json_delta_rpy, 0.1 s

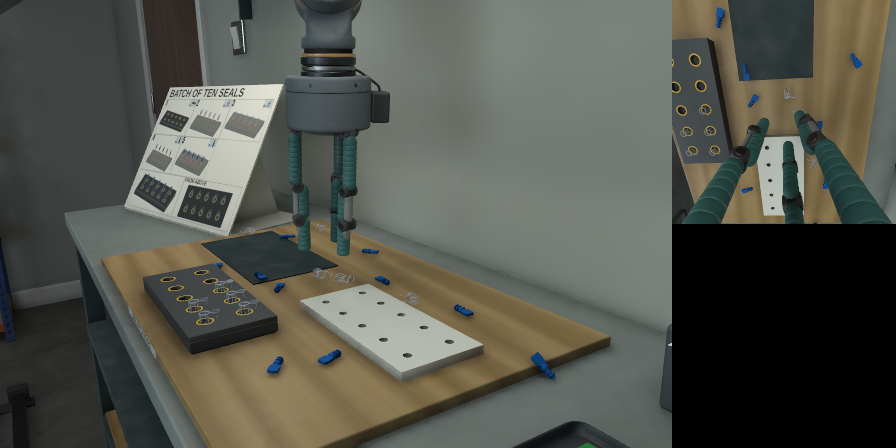R 553 -171 80, -2 6 -100, 77 64 2, 44. Base. Camera 223 -794 278, 47 85 -25, 87 -49 -4

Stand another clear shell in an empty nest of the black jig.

{"arm": {"position": {"x": 4.5, "y": -1.3, "z": 0.1}, "rotation": {"roll": 0.2, "pitch": 1.0, "yaw": -11.3}}}
